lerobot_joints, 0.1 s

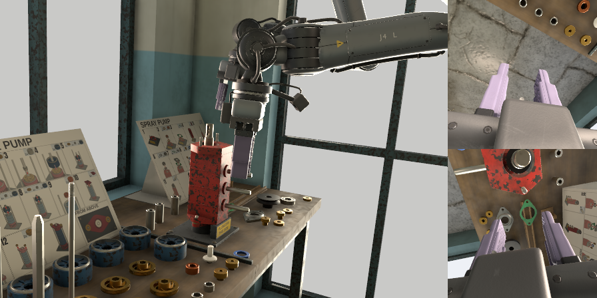R joints -31 13 -19 133 7 -90 -56, 260 -166 343, 15 6 -99, 94 -32 13, 50. L joints -43 6 -2 127 8 -81 -6, 200 276 277, 6 7 -100, -7 -99 -7, 36. Torso joints 737. Base. Camera 174 1028 452, 8 -98 -18, -99 -9 7
{"right_j1.pos": -31.3, "right_j2.pos": 12.8, "right_j3.pos": -19.4, "right_j4.pos": 133.2, "right_j5.pos": 7.3, "right_j6.pos": -90.1, "right_j7.pos": -55.6, "right_grip.pos": 53, "left_j1.pos": -43.0, "left_j2.pos": 6.0, "left_j3.pos": -1.9, "left_j4.pos": 127.4, "left_j5.pos": 7.8, "left_j6.pos": -81.3, "left_j7.pos": -6.3, "left_grip.pos": 38, "t1.pos": 736.7, "forward.pos": 0.0, "left.pos": 0.0, "turn_left.pos": 0.0}

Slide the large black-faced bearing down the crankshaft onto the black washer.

{"right_j1.pos": -36.1, "right_j2.pos": 12.3, "right_j3.pos": -16.3, "right_j4.pos": 134.8, "right_j5.pos": 12.8, "right_j6.pos": -86.7, "right_j7.pos": -47.9, "right_grip.pos": 53, "left_j1.pos": -43.0, "left_j2.pos": 6.1, "left_j3.pos": -1.9, "left_j4.pos": 127.4, "left_j5.pos": 7.9, "left_j6.pos": -81.3, "left_j7.pos": -6.3, "left_grip.pos": 38, "t1.pos": 736.7, "forward.pos": 0.0, "left.pos": 0.1, "turn_left.pos": 0.0}
